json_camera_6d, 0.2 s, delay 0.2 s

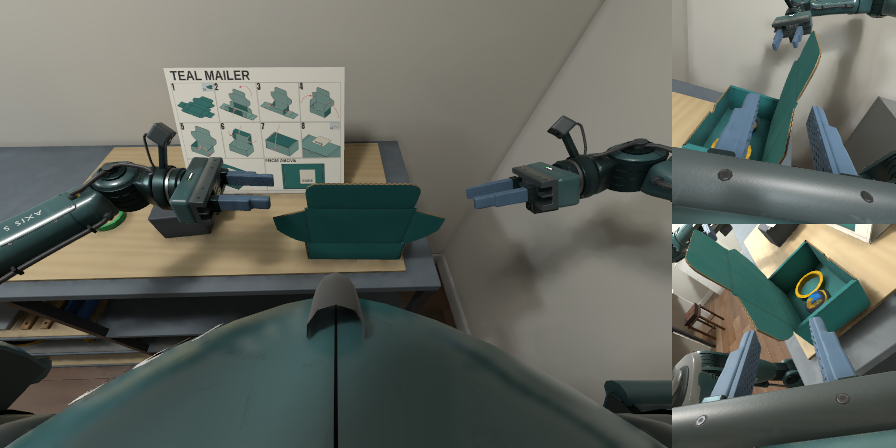R 252 -48 448, -93 18 32, 23 -40 89, 46. L -117 -54 411, 99 2 11, 6 75 -66, 44. Base. Head 0 52. Camera 510, 0 -62 -79
{"right": {"position": [0.252, -0.048, 0.448], "rotation": [-0.290, -0.900, -0.326, 0.227, -0.395, 0.890], "gripper": 0.046}, "left": {"position": [-0.117, -0.054, 0.411], "rotation": [0.094, -0.666, -0.740, 0.064, 0.746, -0.663], "gripper": 0.044}, "base": [0.000, 0.000, 0.000], "head": [0.000, 0.906]}

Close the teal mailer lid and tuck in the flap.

{"right": {"position": [0.232, 0.018, 0.426], "rotation": [-0.026, -0.606, -0.795, 0.016, -0.795, 0.606], "gripper": 0.046}, "left": {"position": [-0.081, -0.049, 0.399], "rotation": [-0.003, -0.549, -0.836, 0.003, 0.836, -0.549], "gripper": 0.044}, "base": [0.000, 0.000, 0.000], "head": [0.000, 0.906]}
